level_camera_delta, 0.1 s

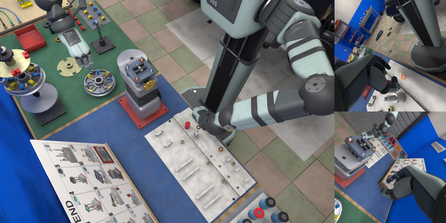R -227 585 490, 0 100 1, 60 0 -80, 11, tips 13 23 105, 13 56 106, 5 37 63, -8 33 56. L 162 830 413, 0 100 0, 28 -1 -96, 14, tips 14 -20 91, 14 -58 91, 5 -37 62, -8 -34 56. Base. Camera 880, 3 88 48, 100 -4 0

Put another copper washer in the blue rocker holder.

R500500500500500500499t500500500i500500500m500501499r500500499 L500512501500500500501t500501500i500498500m500500500r500500499 B500500500
